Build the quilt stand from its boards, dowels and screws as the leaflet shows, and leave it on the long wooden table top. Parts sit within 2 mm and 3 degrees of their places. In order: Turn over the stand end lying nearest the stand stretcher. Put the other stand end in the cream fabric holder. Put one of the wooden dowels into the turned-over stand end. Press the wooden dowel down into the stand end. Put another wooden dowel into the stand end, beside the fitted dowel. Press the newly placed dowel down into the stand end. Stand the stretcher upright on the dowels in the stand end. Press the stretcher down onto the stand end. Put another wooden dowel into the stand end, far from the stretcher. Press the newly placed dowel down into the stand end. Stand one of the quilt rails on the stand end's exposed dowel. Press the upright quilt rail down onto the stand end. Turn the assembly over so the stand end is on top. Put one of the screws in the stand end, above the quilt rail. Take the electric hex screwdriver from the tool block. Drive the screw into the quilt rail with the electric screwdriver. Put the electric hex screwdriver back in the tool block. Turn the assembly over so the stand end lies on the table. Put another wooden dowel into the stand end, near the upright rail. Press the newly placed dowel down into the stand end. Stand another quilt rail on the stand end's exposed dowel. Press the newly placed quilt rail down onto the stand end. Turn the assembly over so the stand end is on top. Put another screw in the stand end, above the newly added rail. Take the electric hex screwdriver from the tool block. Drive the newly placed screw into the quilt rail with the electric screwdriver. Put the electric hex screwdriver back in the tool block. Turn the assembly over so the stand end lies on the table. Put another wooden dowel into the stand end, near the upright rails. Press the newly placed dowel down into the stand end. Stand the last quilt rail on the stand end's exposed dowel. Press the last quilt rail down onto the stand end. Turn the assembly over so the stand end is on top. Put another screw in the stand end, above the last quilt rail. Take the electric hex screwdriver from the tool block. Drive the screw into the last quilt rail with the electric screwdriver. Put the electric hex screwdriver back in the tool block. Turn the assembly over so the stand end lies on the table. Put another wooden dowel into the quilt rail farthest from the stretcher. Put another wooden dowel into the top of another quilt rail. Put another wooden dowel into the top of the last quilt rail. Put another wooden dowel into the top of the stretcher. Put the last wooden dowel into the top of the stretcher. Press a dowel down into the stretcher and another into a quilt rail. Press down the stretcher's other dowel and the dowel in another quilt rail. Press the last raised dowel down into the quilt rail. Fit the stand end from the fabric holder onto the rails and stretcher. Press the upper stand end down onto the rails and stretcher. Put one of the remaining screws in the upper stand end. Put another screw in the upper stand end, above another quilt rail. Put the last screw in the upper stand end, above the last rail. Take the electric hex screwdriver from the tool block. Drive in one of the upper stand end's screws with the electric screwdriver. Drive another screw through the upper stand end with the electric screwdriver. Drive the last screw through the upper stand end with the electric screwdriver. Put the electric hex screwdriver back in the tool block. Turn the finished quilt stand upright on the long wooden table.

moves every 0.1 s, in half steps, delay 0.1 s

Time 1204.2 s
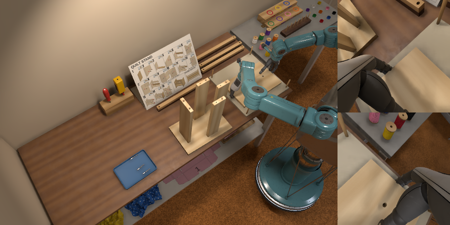C559 R646878549456584469569554548096t516488623i521610622m504612624e719809555 L604878519544584532568446549096t515512623i521390622m504388624e599797449

Ri500484505m500482503 Li500514504m501517503
Ri500483505m500481503 L521500514i500514504m501517503
Ri500482505m500481503 Li500514504m500518503
Rm501480503 Li500514504m500518503
Ri500481506m501479503 Li499515504m500519503
Ri500480506m501478503
Rm500478503 Lm501519502
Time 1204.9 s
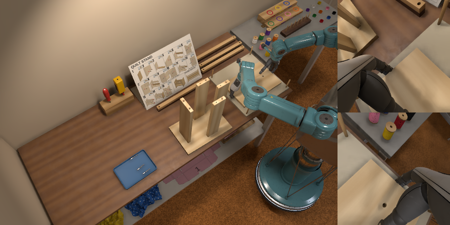C559 R646878550457585469570553548096t516488623i522609623m505610624e719809555 L603878519543584532568446549096t515512623i521393624m504391625e599797448

Ri499479506m500477503 Li500513503m501519502
Li500513503
Ri499480505m500478502 Lm500520502
Ri499480505m500477502 Li500512503
R478488480e497496494 L527488516m500521502e506504501
R478470480i499480505e497480490 L527470516e508496497
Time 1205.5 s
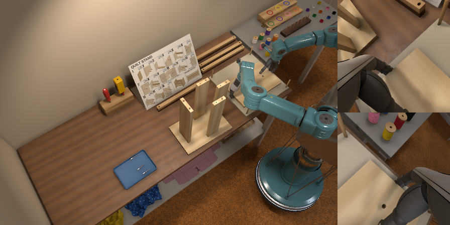C559 R646879550457585469570553548096t516488623i521607624m504608625e720809555 L603878519543585532569447549096t515512623i521393624m504391625e599797448

R478452480m500477502e497464488 L527454516e512484495
R478450480i499479505e497458488 L529454517i499511503m500522502e514478497
R478458480m500477501e495464488 L529464517e516484499
R478476480e495482490 L527480518m500523502e512498501
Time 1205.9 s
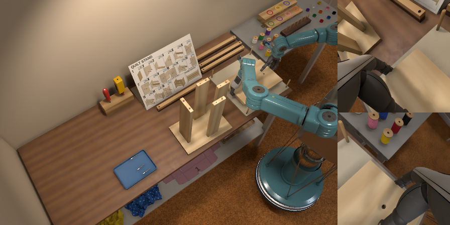C559 R646870550457585469570553548096t516488623i521606624m504607625e720800553 L603870519543585532569447549096t515512623i521393623m504391625e601792447

Rm501477501 Lm500523501e508508503
R478498480 Lm501524501
Ri500480505 L529498519
Li500510502
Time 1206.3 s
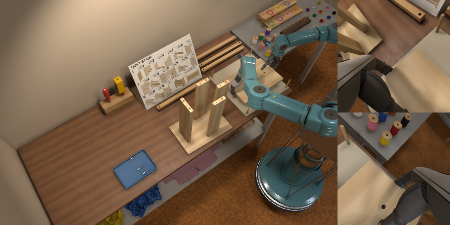C559 R646869550457585469570553548096t516488623i521606624m504606625e720800553 L603869519543585531568447550096t515512623i521393624m504392625e601793446

Lm500524501
hold
Ri499481504 Li500509502m500525501
Ri499482504
Rm500479501 Li500509502
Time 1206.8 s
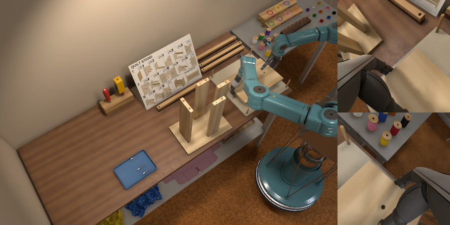C559 R647869550457585469570553548096t516488623i521604625m504605625e720800553 L603869519543585531569447550096t515512623i522393624m504392625e601793446

Li500509502m501526501
Ri499484504m500480501 Li500508502
hold
Rm500481501 Lm500527501
Ri500484504 Li499508502
Ri500485504
hold
Rm500481501 Li500507501m501528501
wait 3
Ri499485504 Li499506501m500529501
Rm501481502
hold
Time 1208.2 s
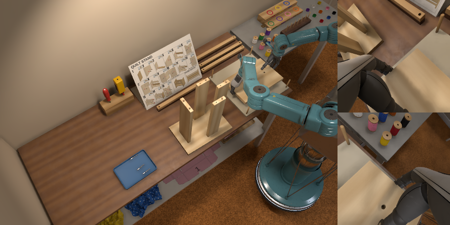C559 R646869550457585469570553548096t516488623i521605624m504606625e720800553 L603869519543585531569447550096t515512623i521393624m504392625e601793446

hold
Ri500484503 Li500505501m501530501
Ri500485503 Li500505501
Li500505501
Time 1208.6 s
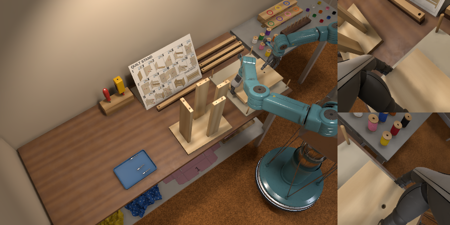C559 R646869550457585469569553548096t515488623i522607624m505608625e720800553 L603869519543584532569447549096t515512623i521393624m504392625e601793446

R478494480i499482504m500479501
Ri499480505 Li500504501m500531501
Rm500478502 Li500504501
Rm500477502 Li500504501
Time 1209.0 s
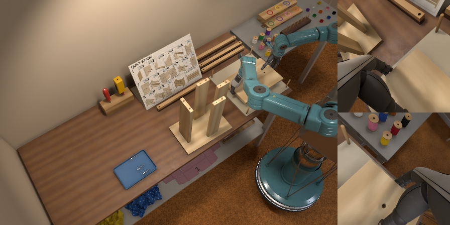C559 R646869550457585469569553548096t516488623i521608623m504609625e720800553 L603869519543584532569446549096t515512623i521393624m504392625e601793446

Ri499481505 Li500504501
Rm500476502 Li500503501
Ri499480505 Lm501532501
R478488480 L529492517
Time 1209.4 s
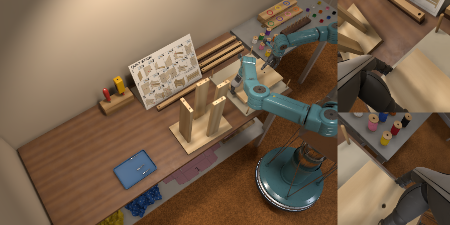C559 R646869550457585469569553548096t516488623i521607624m504608625e720800553 L603869519543584531569447549096t515512623i521393623m504392625e601793446

R478480480i499480505m500475502e495488494 L529482517e508492503
R477472482i499479505e495478492 L527474518i500503501e510482503
R478464480m500475501e495470490 L527466518e512474505
R480460478i499479505m500475501e495466490 L529464517m500533500e512472503
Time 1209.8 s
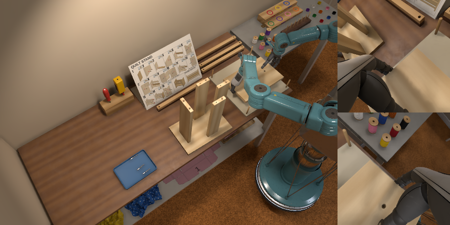C559 R646865550457585469569553548096t516488623i521607624m504608625e720796552 L603864519543584531569447549096t515512623i522392623m504392625e602789446

R478452480m500475501e497460490 L529454517i500503500m500534500e512464503
R478446480e497456490 L529450517e512460503
R478440480m500475501e497452492 L529444517e510456503
R478444480e495454492 L529446517e510458503
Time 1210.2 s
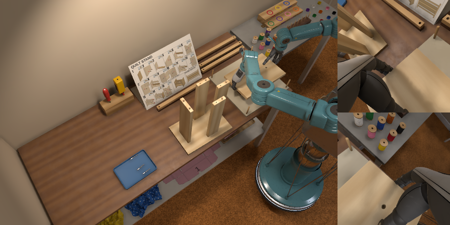C559 R646854550457585469569553548096t516488623i521606624m504607625e720786551 L603854519543585532569447549096t515512623i521392623m504392625e604779446

R478450478e495458492 L529452519m501535500e512462505
R478454478e495462490 L529458519e512464505
R476454478e495460490 L529458519e512464505
R476452478e495458492 L529456519i499502500m500535500e510462503
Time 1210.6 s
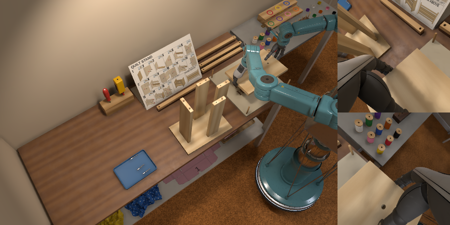C559 R646845550457585469570553548096t516488623i521605624m504606625e720776550 L603845519543585531569447549096t515512623i522392623m504392625e605771446

R478458478m501476502e495462492 L529460519e510466505
R478460480e495466492 L529462519e510468505
R478458480e495466492 L529460519e510468505
R478456478e495464492 L529458517i500502500m501536500e510466503
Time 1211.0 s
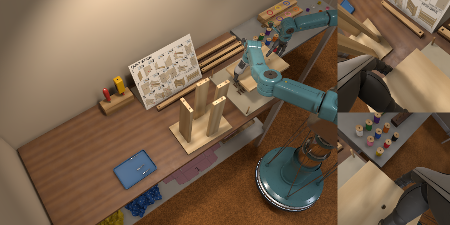C559 R646837550457585469569553548096t515488623i521605624m504606625e720768549 L603837519543585531569447549096t515512623i521392623m504392625e606763446

R478452478e495460492 L529456517i500502500e510462503
R478452478e495458492 L529456517i500502500e510460505
R478450480m500476501e495458494 L529454519i500502500e510460505
R478452480e495460494 L529456519i500502500e508462505
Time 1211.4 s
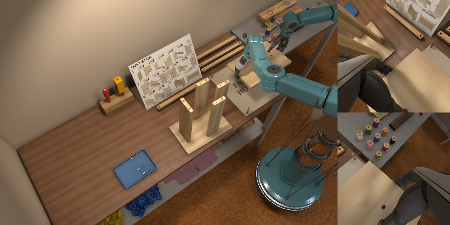C559 R646828550457585469570553548096t515488623i521605624m504606625e720759548 L603828519543584531569447549096t515512623i521392623m504392625e607754446

R478454478i500481504e495462494 L529456519m501536499e508464505
R478456478e495462494 L529456517e508464505
R478456478i499482504e495460494 L531456517i500501500e508462505
R476452478i499482504m500477501e495458494 L531456519e508460505
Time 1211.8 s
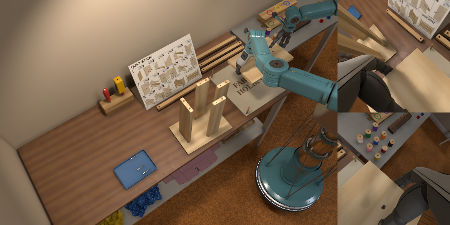C559 R646819550457585469570553548096t515488623i521605624m504606625e720750547 L603818519543585531569447549096t515512623i521392623m504393625e608745446

R476452478e495460494 L529456519e508462505
R476454480e495460494 L529458519e508462505
R478454478e495460494 L529456519e508462505
R478450478e494458496 L531454519e508460505
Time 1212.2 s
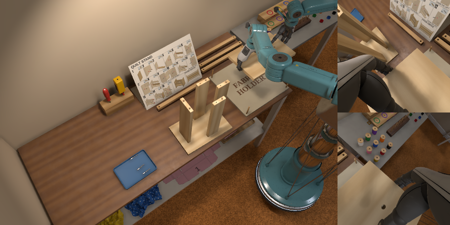C559 R646810550457585469570553548096t515488623i521605624m504606625e720741547 L603809519543584532569447549096t515512623i521392623m504393625e608736446

R478450478e494458496 L531454517e506460504
R478452480e494460496 L531456517e506462504
R476454478i500482504e494460496 L529456517m500536499e506462504
R476452478e494460496 L529456519i500500499e506462504
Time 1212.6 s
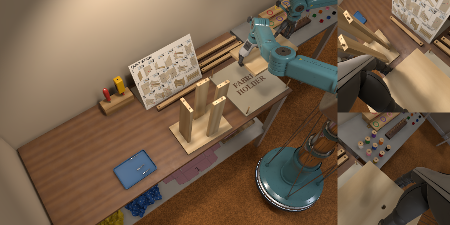C559 R646801550457585469570553548096t515488623i521605624m504606625e720732547 L603800519543585531569447549096t515512623i521392623m504393625e609727446

R476452478i499483504e494462496 L529458519e506464504
R478454478i499483504m500477501e494462496 L531458519e506464504
R478456478e494462496 L531458517e506464504
R478454478e494460496 L529456517e506462504
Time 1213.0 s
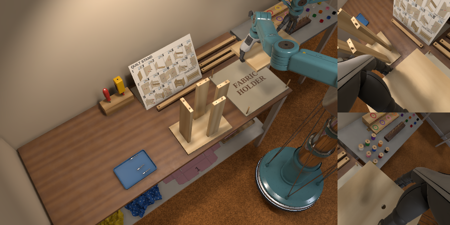C559 R646793550457585469570553548096t515488623i521606624m504606625e720723547 L603793519543585531569447549096t515512623i521392623m504393625e609719446

R476452478e494460496 L529456517e506462504
R476454478e494460496 L529458517e506464504
R478460480e495464494 L529464519e507466507
R478468480m501477501e495470494 L529472519e509472507
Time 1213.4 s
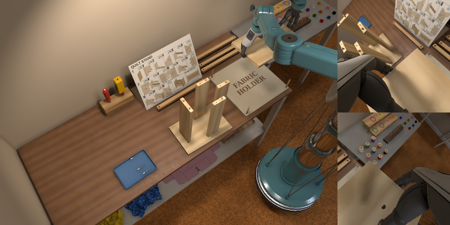C559 R646785550457585469569553548096t515488623i521606624m504606625e720714546 L603784519543584531569446549096t515512623i521392623m504393625e609710446

R478476478e495480494 L531480519e507482507
R478484478e494490496 L531488517m501536499
hold
Rm500477501
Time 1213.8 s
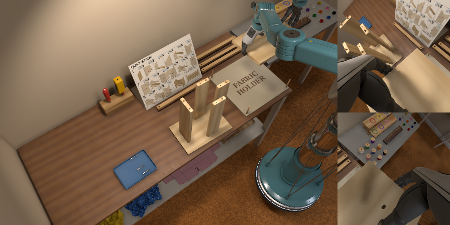C559 R646782550457585469569553548096t515488623i521606624m505607625e720711546 L603782519543584531569447549096t515512623i521392623m504392625e610707446

hold
hold
Li501500499
hold
hold
Li500500499
hold
hold
hold
Li500499499
hold
Rm500476501
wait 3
Li499500499
hold
hold
Li500500499
Li500500499
Li500500499
Li500500499
Li500500499
Ri499482504 Li500500499
Li500500499
Li500500499
Rm500476500 Li500500499
Li500500499
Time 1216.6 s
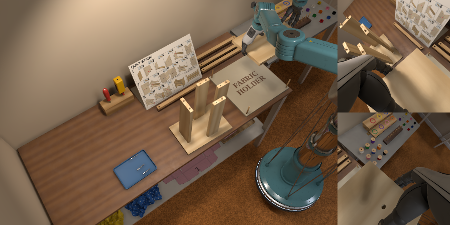C559 R646782550457585469569553548096t515488623i521606624m504606625e720711546 L603782519543585531569447549096t515512623i521392623m504392625e609707446

Li500500499
L529496519i500500499
Ri500482504
Rm500477501
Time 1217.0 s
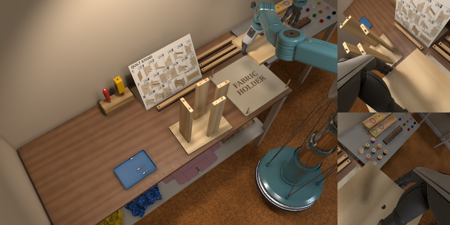C559 R646782550457585469569553549096t515488623i521606624m504606625e720711546 L603782519543585531569447549096t515512623i521392623m504392625e610707446

Ri500483504
B500506500
Ri500484504m500477502 B500517499
B501525499
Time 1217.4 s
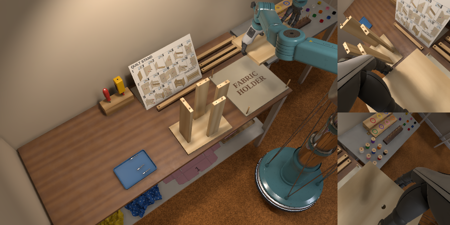C559 R645782549457584469569554548096t515488623i521606624m504606625e718711544 L602782518543585531569447549096t515512623i521392623m504392625e607707444

B501524499
Ri500483504 B500513499
Rm501475502
B500499500
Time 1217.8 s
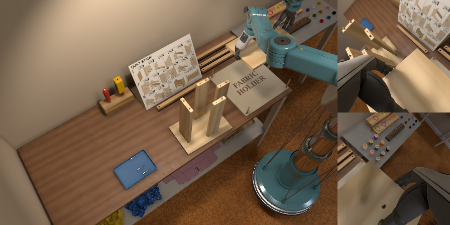C559 R638782542457585469570553549096t515488623i521606624m504607625e713711540 L594782511544584532568446549096t515512623i521392623m504392625e602707440

B500500500
L527498516i501500499 B500501500
Ri499483504 B500503500
B500504500
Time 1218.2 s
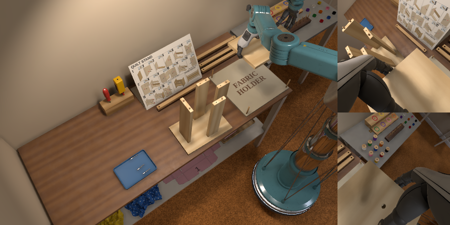C559 R639782543457585469570553548096t516488623i522607624m505607625e713711539 L596782512543584531569446549096t515512623i522392623m504392625e602707440

Rm499474502 Li500500499 B500505500
Rm499474501 Li500500499 B500505500
Ri499484504 Li500500499 B500505500
Li500500499 B500505500
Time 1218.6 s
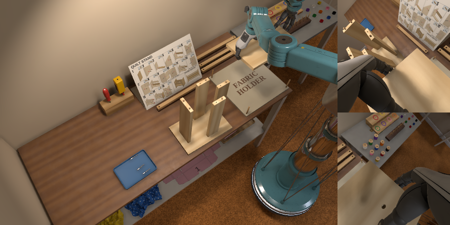C559 R638782542457585469570553548096t516488623i521606624m504607625e711711538 L595782511543585531569447549096t515512623i522392623m504392625e601707438

Ri499484504 Li500500499 B500506500
B501507499
B501508499
B500508500
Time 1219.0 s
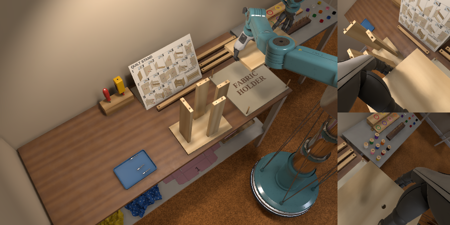C559 R636782540457585469570553548096t516488623i521607624m504607625e709711536 L592782509543584531569446549096t515512623i522392623m504392625e598707437

Rm501474501 B500508500
Rm501473501 Li499500499 B500508500
B500509499
B500509499
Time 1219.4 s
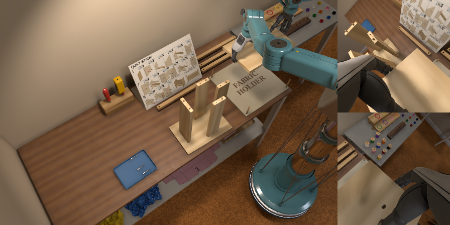C559 R633782538457585469570553548096t516488623i521606624m504607625e706711534 L589782507544584531569446549096t515512623i521392623m504392625e596707434

Li500500499 B500510499
Li500500499 B500510500
Li500500499 B500510500
Li500500499 B500510500
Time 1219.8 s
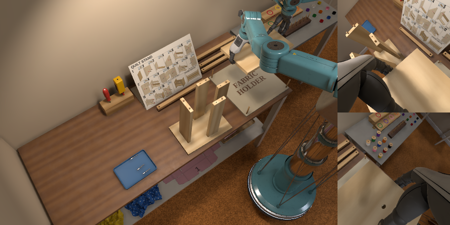C559 R629782535457585469570553548096t516488623i521606624m504607625e703711531 L586782504544584531569446549096t515512623i521392623m504392625e592707432

Li500500499 B501511499
Li500500499 B501511499
Li500500499 B500511500
Li500500499 B500511500
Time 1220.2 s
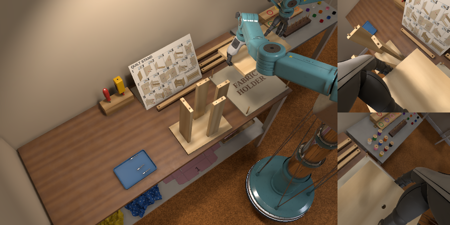C559 R626782532457585469570553548096t516488623i521606624m504607625e700711528 L583782501544584531569446549096t515512623i521392623m504392625e589707429

Rm500472501 Li500500499 B500511499
Li500500499 B500511499
Ri500484504 Li500500499 B500511500
Li500500499 B500510500
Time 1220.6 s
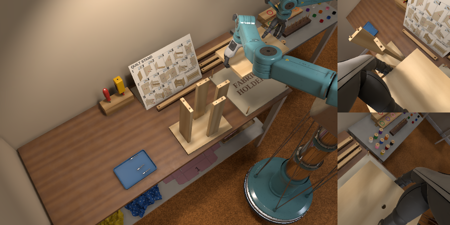C559 R623782529456585469570553548096t516488623i521606624m504607625e696711524 L579782498544584531569446548096t515512623i521392623m504392625e585707425

Li500500499 B500510499
Li500500499 B500511499
Li500500499 B501511500
Li500500499 B501510500
